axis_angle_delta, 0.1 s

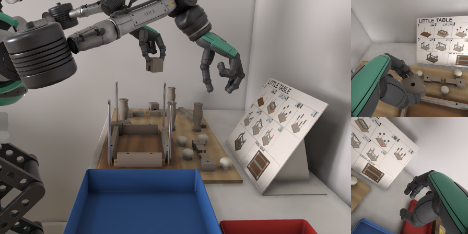R 545 -434 307, 2 0 -100, 94 -33 2, 31, tips 15 24 124, 24 70 125, 6 70 126, -10 40 66, -21 39 59. L 536 -41 332, 7 -43 -90, -99 -17 0, 37, tips 17 -20 126, 21 -72 127, 4 -71 126, -10 -40 66, -22 -39 60. Base. Camera 80 -1121 459, 43 86 -27, 90 -44 4

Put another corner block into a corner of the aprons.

right position: 0.0 0.0 -0.1; rotation: 0.88 0.46 0.06 0.1; gripper: 3.1; thumb: 0.0 0.0 0.0; index: 0.0 0.0 0.0; middle: 0.0 0.0 0.0; ring: 0.0 0.0 0.0; little: 0.0 0.0 0.0
left position: -0.8 -5.4 -0.7; rotation: -0.04 0.05 -1.00 7.5; gripper: 2.2; thumb: 0.0 -2.2 -0.5; index: 0.0 0.9 -0.2; middle: 0.0 1.1 -0.3; ring: 0.0 0.0 0.0; little: 0.0 0.0 0.0
base: 0.0 0.0 0.0
